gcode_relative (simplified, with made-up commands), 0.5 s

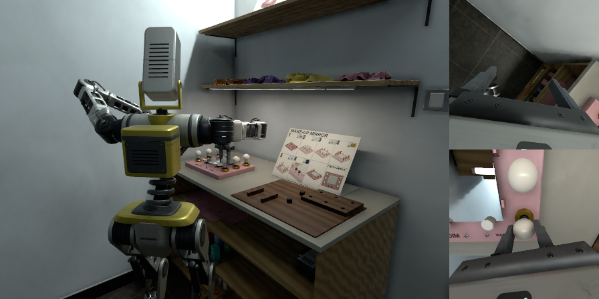R 537 -161 89, 0 0 -100, -52 -86 0, 40. L 392 286 169, 12 32 -94, 94 -34 0, 110. Base. Camera -902 -377 493, 96 14 -22, 15 -99 -1

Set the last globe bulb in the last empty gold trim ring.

T1 G91 G1 X0.0 Y0.0 Z-0.4 A-0.2 B-0.1 C-64.1 S36.1
